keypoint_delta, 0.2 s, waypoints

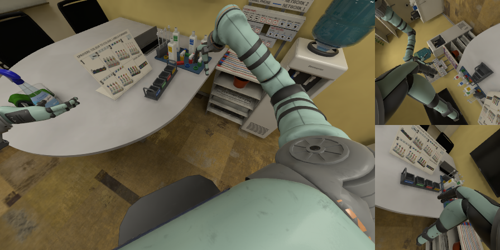R 68 316 508, 0 100 0, -48 0 88, 81, tips 13 -10 103, 18 89 104, 3 90 105. L -398 309 278, -3 34 94, -100 0 -3, 81, tips 13 10 103, 18 -89 104, 3 -90 105. Base. Head -24 53. Camera 650, 3 84 54, 100 -3 0

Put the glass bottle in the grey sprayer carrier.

R500500499500500502499499501t500500500i500500500m500500500 L499499501501503499501502499t500500500 B508448535
